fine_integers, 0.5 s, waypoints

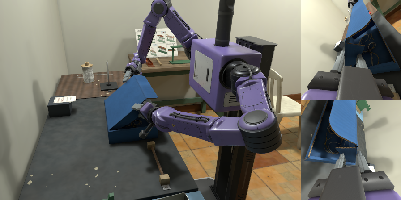R 440 -286 154, 45 76 -46, 56 16 81, 39. L 432 52 151, 36 -90 -24, -57 -1 -82, 38. Base. Camera 560 969 626, -18 -89 -42, -98 19 0
44047,-28577,15394,11985,23448,15928,3887,43198,5154,15054,10892,-21304,18585,3849,0,0,0

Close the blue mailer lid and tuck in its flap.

43576,-29049,14422,8121,25764,12344,3856,42612,7774,13331,10177,-21834,19675,3805,-2,-1,0
